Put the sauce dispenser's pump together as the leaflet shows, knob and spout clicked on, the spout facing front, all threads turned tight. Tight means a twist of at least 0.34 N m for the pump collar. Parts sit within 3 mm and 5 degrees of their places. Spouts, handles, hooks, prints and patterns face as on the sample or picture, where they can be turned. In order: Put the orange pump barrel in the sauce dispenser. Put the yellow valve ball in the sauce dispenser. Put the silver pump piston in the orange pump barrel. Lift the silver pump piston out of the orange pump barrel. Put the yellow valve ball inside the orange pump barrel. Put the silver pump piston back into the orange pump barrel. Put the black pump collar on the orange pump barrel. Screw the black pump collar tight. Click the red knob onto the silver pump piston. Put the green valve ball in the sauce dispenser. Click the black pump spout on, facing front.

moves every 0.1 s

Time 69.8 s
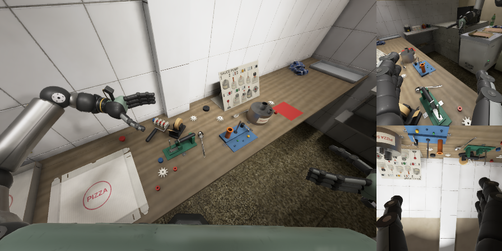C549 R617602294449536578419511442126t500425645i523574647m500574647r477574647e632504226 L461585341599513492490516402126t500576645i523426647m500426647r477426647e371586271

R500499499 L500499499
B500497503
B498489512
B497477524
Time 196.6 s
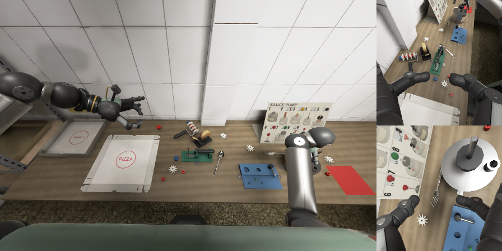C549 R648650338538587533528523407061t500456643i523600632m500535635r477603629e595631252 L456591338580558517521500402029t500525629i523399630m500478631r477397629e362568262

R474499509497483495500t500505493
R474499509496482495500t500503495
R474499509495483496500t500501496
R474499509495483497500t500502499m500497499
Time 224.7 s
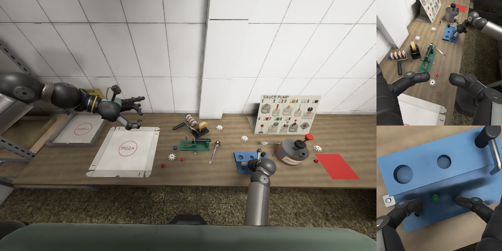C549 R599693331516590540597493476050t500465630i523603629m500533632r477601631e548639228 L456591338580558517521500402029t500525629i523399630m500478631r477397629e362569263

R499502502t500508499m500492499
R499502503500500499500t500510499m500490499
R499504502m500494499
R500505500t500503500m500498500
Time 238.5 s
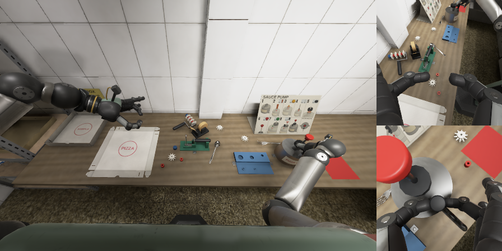C549 R670663338540583538573496432018t500479629i523578645m500515631r477578645e580634260 L456591338580558517521500402029t500525629i523399630m500478631r477397629e362569262

R500505499
R500505499
R500505499
R500505498
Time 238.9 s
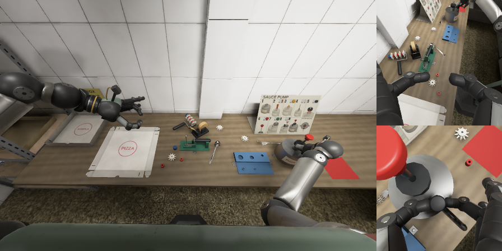C549 R670665338540583538573496432018t500479629i523578645m500515631r477578645e579634260 L456591338580558517521500402029t500525629i523399630m500478631r477397629e362569262

R500503498
hold
hold
R500503499t500512494i500502499m500480488r500502499
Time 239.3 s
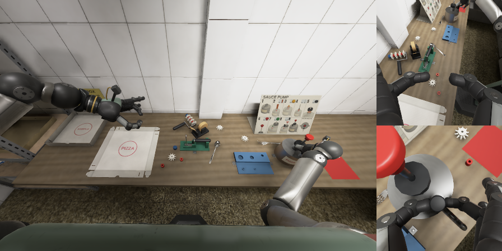C549 R670665338540583538573496432018t500479629i523578645m500515631r477578645e578634260 L456591338580558517521500402029t500525629i523399630m500478631r477397629e362569262

R500505499t500519489m500472479
R500506498i500501499m500471478r500501500
R500509498t500520488i500499500m500470477r500499500
R500511498r500498501
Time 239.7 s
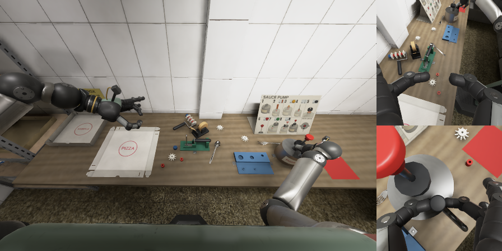C549 R670666338541583539573496432018t500479628i523579644m500515630r477579644e579634260 L456591338580558517521500402029t500525629i523399630m500478631r477397629e362569262

R500513498t500520489i500499501
R500516498
R500518497
R500521497
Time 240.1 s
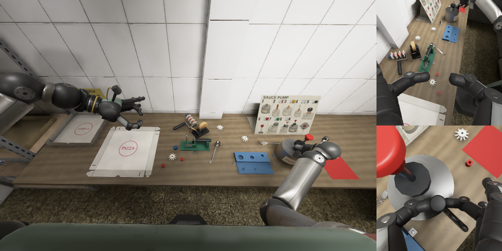C549 R671666339541582539573496432018t500480628i523578645m500515630r477578645e579634261 L456592338580558517521500402029t500525629i523399630m500478631r477397629e363569263

R500523497
R500525497
R500527497
R503502500500500500500m500470480
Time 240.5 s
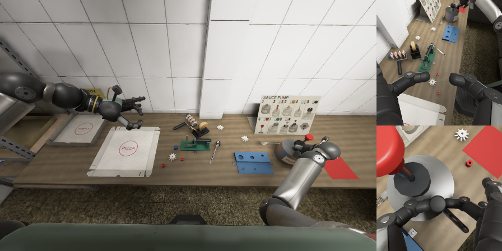C549 R672667340542582540573496432018t500479627i523578645m500515629r477578645e580634262 L457592338580558517521500402029t500525629i523399630m500478631r477397629e364569264

hold
hold
L500499498
hold
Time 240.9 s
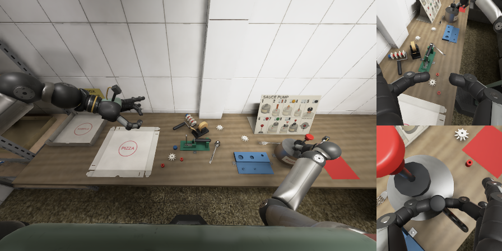C549 R670666339541582540573496432018t500479628i523578645m500515630r477578645e578634261 L456592338580558517521500402029t500525629i523399630m500478631r477397629e363569263

R503503500500500500500
R503502500
R503500500
R503498500
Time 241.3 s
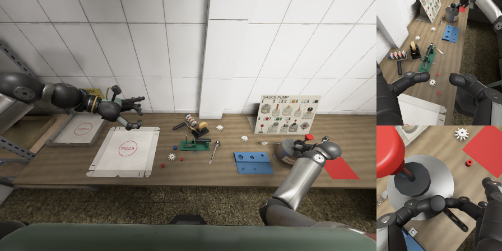C549 R670666339541582539573496432018t500479628i523578645m500515630r477578645e578634261 L456592338580558517521500402029t500525629i523399630m500478631r477397629e362569263

hold
Rt500520488m500470478
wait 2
Rt500514493m500478487
R503497500t500503499m500494498
Rt500499500m500499500
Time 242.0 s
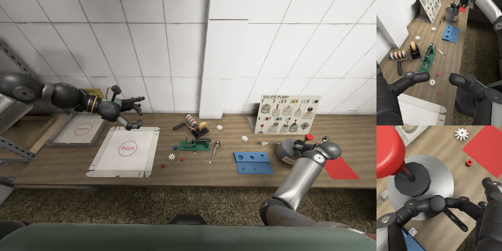C549 R670666338541582539573496432018t500479629i523578645m500515630r477578645e578634261 L456592338580558517521500402029t500525629i523399630m500478631r477397629e362569262

R503497500m500501500
R503497500t500499500
Rm500501500
R502497500t500497499m500503499
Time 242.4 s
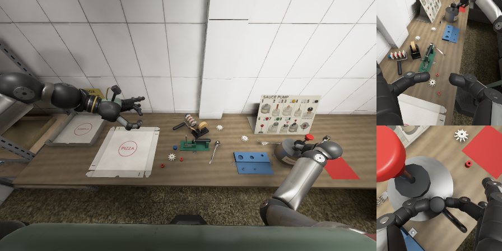C549 R670665339541582539573496432022t500477629i523578645m500516631r477578645e578634260 L456592338580558517521500402029t500525629i523399630m500478631r477397629e362569262

R501495499t500493500i500510495m500509500r500510495
R500489499t500489500i500515491m500511500r500514492
R499483499t500493500i500515491r500514492
R497479497501501500500t500498500i500513491r500513491
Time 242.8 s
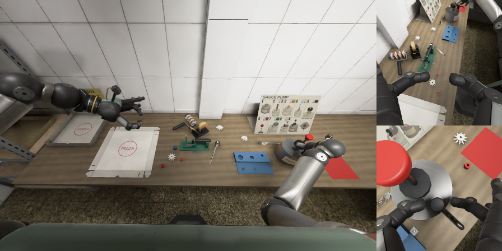C549 R670661339541582540573496432040t500469629i523591638m500526631r477590638e579634260 L456592338580558517521500402029t500525629i523399630m500478631r477397629e362569262

R494478494502502499500t500502500i500510492r500511492
R485479487503504498500i500507494r500508493
R476480481505506498500i500505496r500505496
R473483478506507497500
